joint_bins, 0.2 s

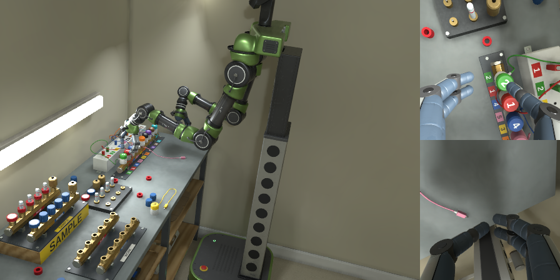R joints 8 3 103 36 -108 120, 436 -220 138, -29 -4 -96, -35 -92 15, 5, tips 0 -9 141, 12 13 144, -12 13 144. L joints -8 14 92 -2 -64 163, 631 175 160, 8 21 -97, 94 -35 0, 50, tips 0 34 146, 12 -33 147, -12 -33 147. Torso joints 733. Base. Camera -161 1931 1119, 18 -89 -41, -96 -24 10

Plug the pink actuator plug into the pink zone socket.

115 139 101 125 125 124 43 128 127 128 128 128 128 128 128 128 146 119 143 133 122 129 101 128 128 128 128 128 128 128 128 128 128 128 128 128
